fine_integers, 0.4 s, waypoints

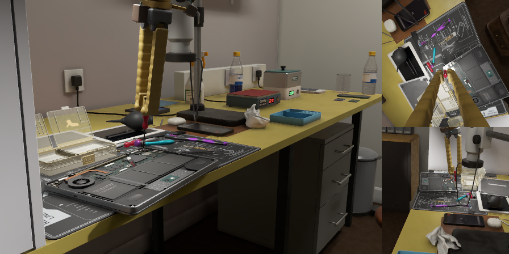R 866 -159 124, 14 -1 -99, -90 42 -14, 12. Camera 305 569 274, 51 -84 -22, -86 -52 0
86627,-15890,12446,-16245,25493,-1348,1178

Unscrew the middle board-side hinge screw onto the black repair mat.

86676,-15865,12267,-24612,18293,-1836,7
